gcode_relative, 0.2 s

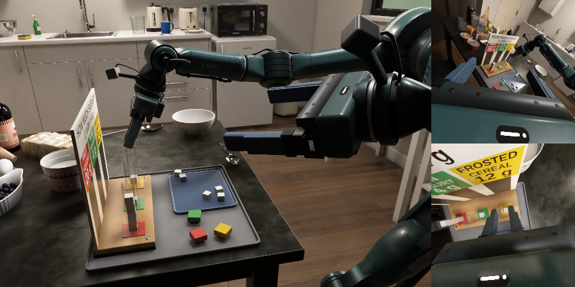R 703 -240 146, 42 5 -90, 10 -99 -1, 23. L 481 116 316, 74 -63 -22, -60 -78 20, 110. Base. Camera 572 501 454, -9 -91 -40, -99 10 -2

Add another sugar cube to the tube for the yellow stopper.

T1 G91 G1 X-0.4 Y0.0 Z0.4 A0.0 B0.0 C-0.2 S23.4
